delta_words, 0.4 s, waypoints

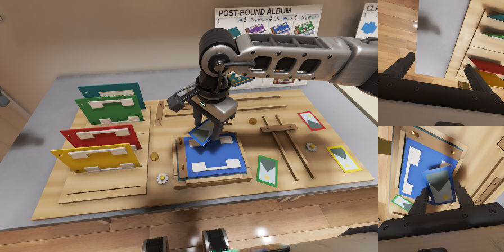R 47 346 264, 0 100 1, -67 0 74, 55. L -480 249 262, 0 100 0, 99 0 11, 110. Base. Head -7 52. Camera 464, 0 79 62, 100 0 0

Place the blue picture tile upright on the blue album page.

R right 14 down 13 near 24 ccw 35 close 10 L right 0 B500500500
